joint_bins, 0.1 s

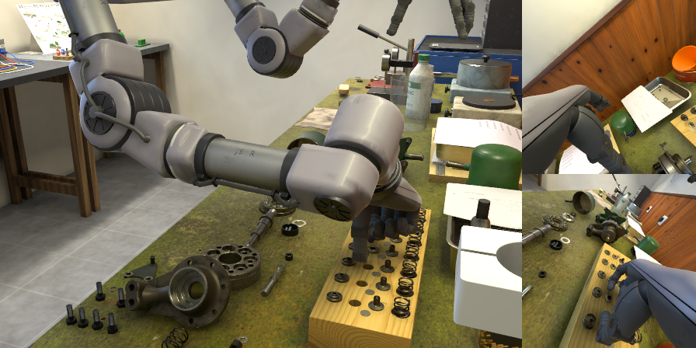R joints 27 20 62 -126 90 91, 529 -242 51, 0 0 -100, 17 99 0, 22, tips 16 21 108, 23 72 110, 5 44 74, -11 40 66, -27 38 59. L joints 36 -18 115 161 112 172, 549 72 321, 0 0 -100, -100 0 0, 96, tips 15 12 123, 26 -105 124, 5 -106 125, -16 -106 122, -40 -102 103. Torso joints 778. Base. Camera 620 -889 405, -34 87 -35, 93 37 0

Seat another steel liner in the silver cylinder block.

128 127 127 127 127 127 60 128 128 128 128 128 128 128 128 128 128 128 128 128 128 128 128 128 128 128 128 128 255 128 128 128 128 128 128 128 128 128 128 128 128 128 128 128 128 128 128 128
